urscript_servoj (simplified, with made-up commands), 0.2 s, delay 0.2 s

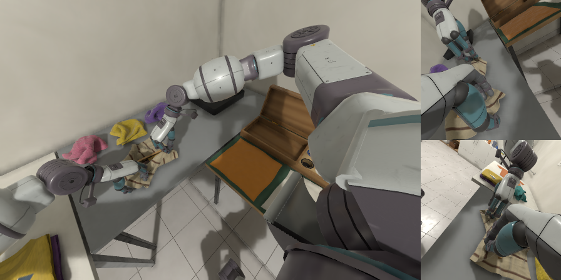R joints 121 61 -115 110 117 -43 -55, 618 -206 889, 1 0 -100, 7 100 0, 0, tips 22 53 153, 31 65 155, 4 61 155. L joints 100 41 -96 112 80 -43 -13, 597 -18 835, 1 0 -100, -15 99 0, 48, tips 21 -23 153, 30 -92 155, 6 -92 154. Torso joints 454. Base. Head -45 48. Camera 185 -55 1409, 47 -47 -74, -71 -71 0
right: servoj([2.1150, 1.0568, -2.0080, 1.9117, 2.0378, -0.7539, -0.9605])
right: rq_move(255)
right: set_thumb([0.022, 0.053, 0.153])
right: set_index([0.031, 0.065, 0.155])
right: set_middle([0.004, 0.061, 0.155])
left: servoj([1.7414, 0.7232, -1.6677, 1.9463, 1.4011, -0.7509, -0.2263])
left: rq_move(151)
left: set_thumb([0.021, -0.023, 0.153])
left: set_index([0.030, -0.092, 0.155])
left: set_middle([0.006, -0.092, 0.154])
set_torso([0.454])
set_base([0.000, 0.000, 0.0000])
set_head([-0.7836, 0.8391])

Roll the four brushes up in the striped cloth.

right: rq_move(254)
right: set_thumb([0.024, 0.077, 0.144])
right: set_index([0.028, 0.049, 0.148])
right: set_middle([0.006, 0.053, 0.150])
left: servoj([1.7525, 0.7013, -1.6643, 1.9484, 1.4566, -0.7773, -0.3175])
left: rq_move(171)
left: set_thumb([0.022, -0.029, 0.153])
left: set_index([0.030, -0.086, 0.155])
left: set_middle([0.006, -0.089, 0.154])
